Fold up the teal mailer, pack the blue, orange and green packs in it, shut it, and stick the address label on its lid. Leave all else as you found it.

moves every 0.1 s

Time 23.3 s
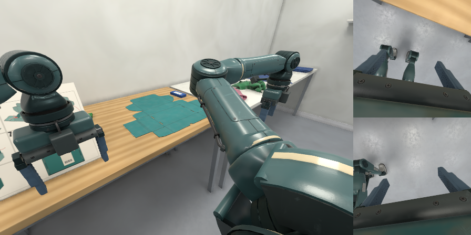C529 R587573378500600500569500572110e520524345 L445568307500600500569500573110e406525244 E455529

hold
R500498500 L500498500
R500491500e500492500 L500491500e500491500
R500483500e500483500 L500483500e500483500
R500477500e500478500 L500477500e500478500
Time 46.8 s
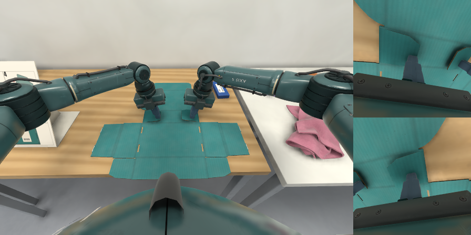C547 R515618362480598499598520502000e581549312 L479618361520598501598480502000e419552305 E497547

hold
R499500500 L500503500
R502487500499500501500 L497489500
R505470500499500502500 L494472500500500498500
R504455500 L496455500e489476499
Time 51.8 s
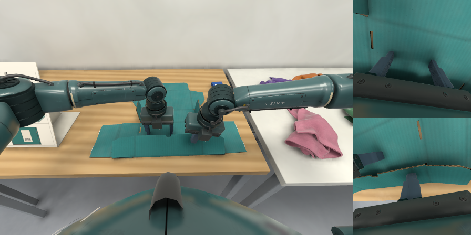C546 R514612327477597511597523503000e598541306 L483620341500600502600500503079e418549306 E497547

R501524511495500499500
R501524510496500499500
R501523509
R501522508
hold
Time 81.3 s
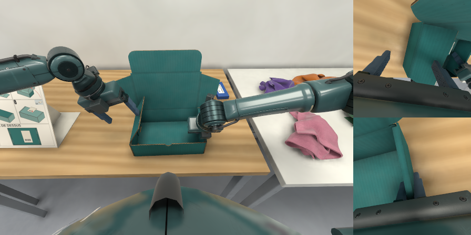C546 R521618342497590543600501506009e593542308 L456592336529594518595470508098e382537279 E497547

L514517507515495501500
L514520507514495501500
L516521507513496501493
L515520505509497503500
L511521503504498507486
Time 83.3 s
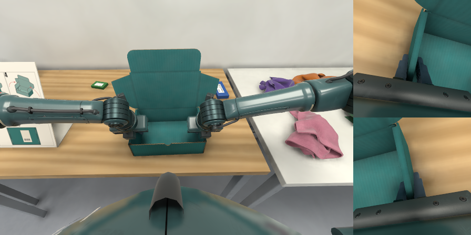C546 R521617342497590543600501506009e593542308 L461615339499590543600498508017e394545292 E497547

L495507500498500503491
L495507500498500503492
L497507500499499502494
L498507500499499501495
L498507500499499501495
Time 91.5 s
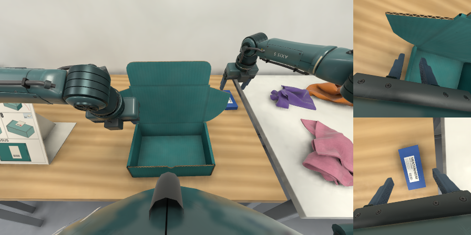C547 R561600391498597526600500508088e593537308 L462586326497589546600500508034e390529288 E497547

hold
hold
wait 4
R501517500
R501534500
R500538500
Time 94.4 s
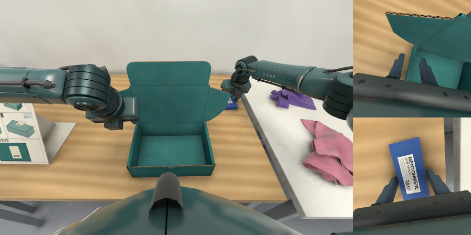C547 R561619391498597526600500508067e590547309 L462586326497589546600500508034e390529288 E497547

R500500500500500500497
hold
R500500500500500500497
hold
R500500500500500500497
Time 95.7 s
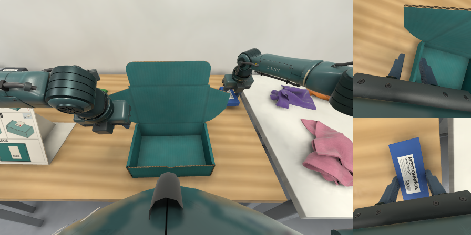C547 R561610391498597526600500508057e592542308 L455587320497591541600500507034e384530281 E497547

R502447490500501500500 L460503465490502500500
R506459478e523474486 L462503467490502500500
R509470464 L467503470491501500500
R511483454 L480502481
R512495450499501500500 L493501494
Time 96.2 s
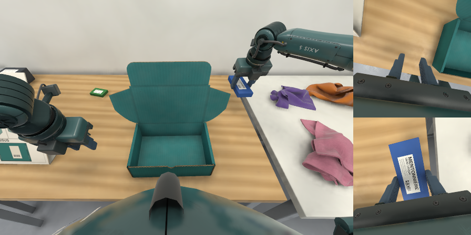C546 R565589377498596527600500508057e607531299 L438588304499596527600499504034e370534258 E497547

R513501448
R512501447
R512501447
R512501447
R512501447499501501500
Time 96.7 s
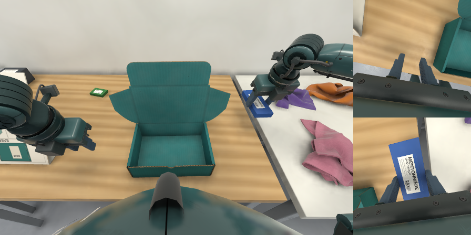C547 R572589348499596526600499507057e624532279 L437588304499596526600500504034e370534257 E497547

R511501447
R508501446
R501501448
R483502457
R465502470
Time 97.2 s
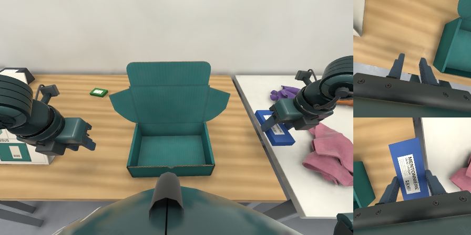C546 R573590322498596526600500506057e632536260 L437588304499596526600500504034e370534258 E497547

R453502483500501500500e486488536
R448503492e478484550
R446502496e470484556
R446502497
R446502498
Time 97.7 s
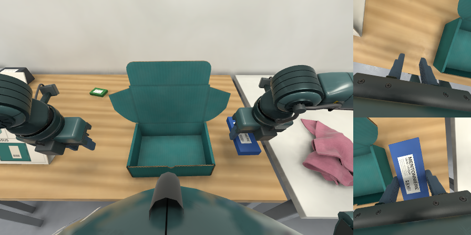C547 R546591315499597526600500505057e619529285 L437588304499596526600500504034e370534257 E497547

R447502498
R446501498500501500500
R447501497e445493539
R448502497e446495532
R454502498e451496523
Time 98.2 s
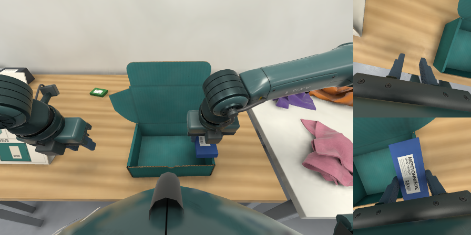C547 R517592313500597526600499504057e591526308 L437588304499596526600500504034e370534257 E497547

R473501499e472500512
R490500500501500501500e491501504
R500500500e502501500
Re502499499
hold
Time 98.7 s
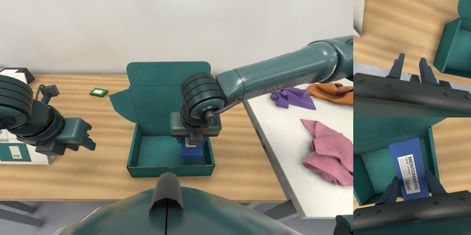C547 R510592313499597526600500504057e584526311 L437588304499596526600500504034e370534257 E497547

hold
hold
hold
R500515509
R500531516500499500500
R500541512
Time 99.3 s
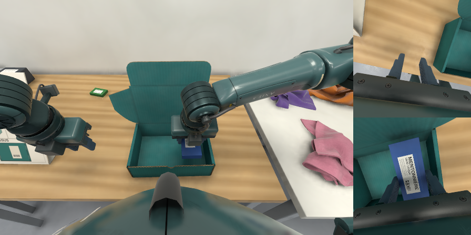C547 R510601317499597526600500504057e584529311 L437588304499596526600500504034e370534257 E497547

R500540504
R500536500
R500529500
R500522500
R500515500500500500512
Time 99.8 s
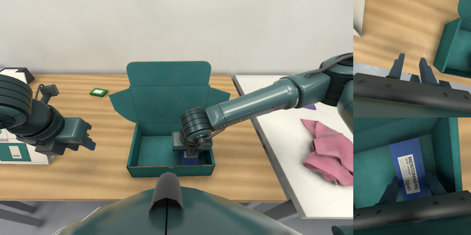C547 R510617318499597526600500504058e582540313 L437588304499596526600500504034e370534257 E497547

R500508500
hold
hold
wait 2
R500477500 L485491495499503500540
R500453500500500500536 L470481491498506500540
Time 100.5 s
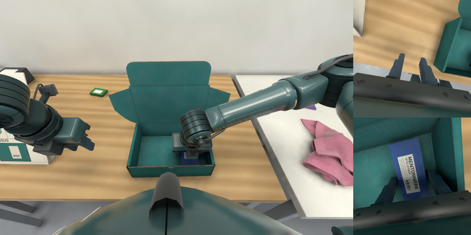C547 R510615317499597526600500504069e582539312 L435587303499597526600500503035e369534254 E497547

R501442499 L463477488498508500540
R507446498500501500500 L464478489498508500540
R522458497499502500500 L467480490499507501540
R538470495e540482477 L470482491499506501540
R550483494499502500500 L482489495499504500539
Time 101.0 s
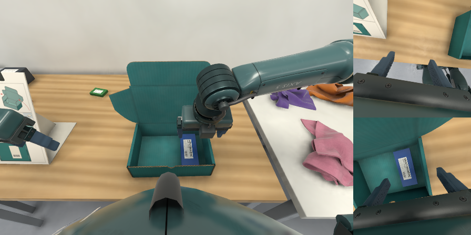C547 R519589316499597526600500503105e594525306 L417575298503597523599500489080e366538231 E497547

R554492493499502500500 L494496499
R556496493499502499500
R555496492499502499500
R556495492498502500500
R556496493498502500500
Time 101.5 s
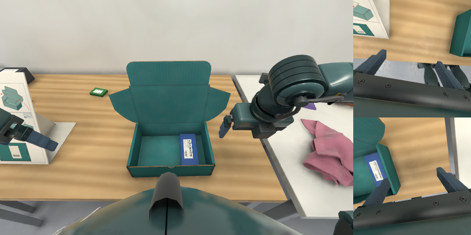C547 R549586313500597524600501499105e622529282 L415574297503597522599499488110e366539229 E497547

R557496493499502500500
R555496493499502500500
R553495493499502499500
R547496494499502499500
R529498496 L500500500
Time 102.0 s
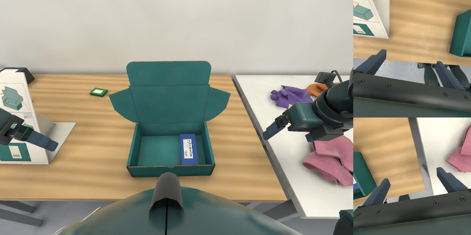C547 R577583310500597523600500496105e635538250 L415574297503597522599499488110e366539230 E497547

hold
R501500501
hold
R500500500
B500501500
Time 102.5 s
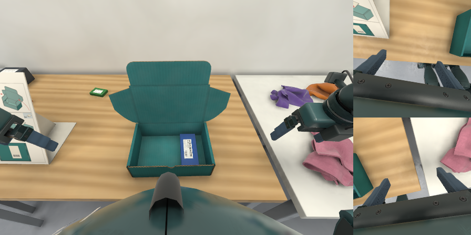C547 R580583310501597522600500496105e635539247 L415574297503597522599500488110e366539230 E497547

B500503500
B500505500
B500507500
B501509499
B501512499
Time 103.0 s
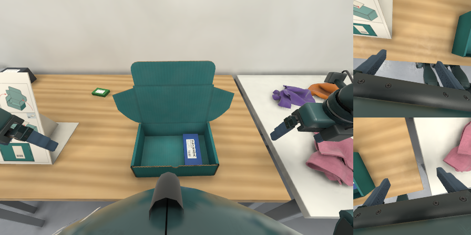C547 R580583310501597522600500496105e636539247 L415574297503597522599500488110e366539229 E497547

B501514499
B501516499
B502517499
B502519499
B502521499
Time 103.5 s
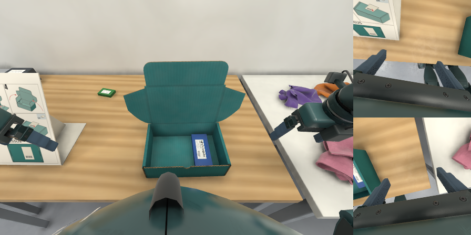C547 R580583310501597522600500496105e636539247 L415574297503597522599500488110e367539229 E497547

B502523499
B502524499
B502526499
B502528499
B503530498
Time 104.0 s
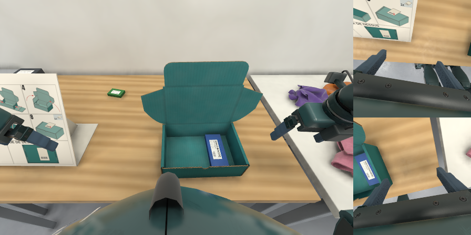C547 R580583310501597522600500496105e637539247 L415574297503597522599500488110e368539229 E497547

B503531498
B503532498
B503533499
B503534499
B503535498
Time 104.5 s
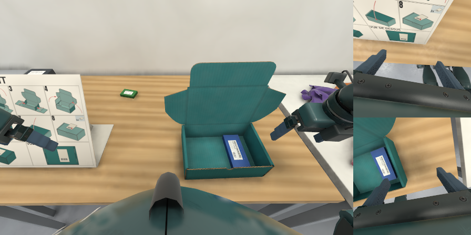C547 R580583310501597522600500496105e637539247 L415574297503597522599500488110e368539229 E497547

B503536498
B503538498
B503539498
B504539498
B504539498
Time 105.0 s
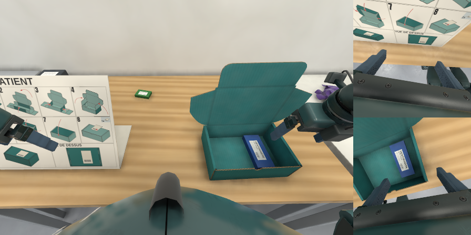C547 R580583310501597522600500496105e637539247 L415574297503597522599500488110e368539229 E497547

B504540498
B503541498
B503541498
B503541498
B504541498
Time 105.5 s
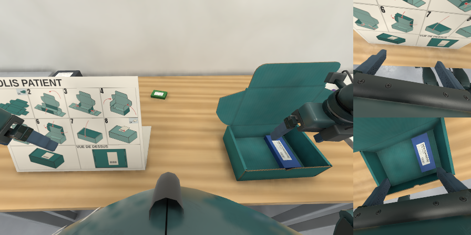C547 R580583310501597522600500496105e637539247 L415574297503597522599500488110e368539229 E497547

B504541498
B504541498
B504541498
B503540498
B503540498
